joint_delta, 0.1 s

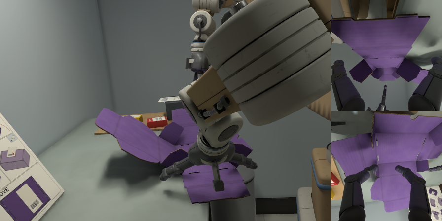R joints 108 18 -100 103 -66 7 67, 404 -75 131, 11 25 -96, -36 91 19, 40, tips 0 -29 146, 0 28 146. L joints 72 63 -101 127 -28 -14 -22, 330 163 23, 25 -62 -74, 93 37 0, 126, tips 0 102 126, 0 -102 129. Torso joints 443. Base. Camera 175 809 344, 34 -91 -24, -94 -32 -11

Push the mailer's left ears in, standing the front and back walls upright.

R491335478429460455568499i500501500 L488493498487512498485500t500500500i500500500 B500500500
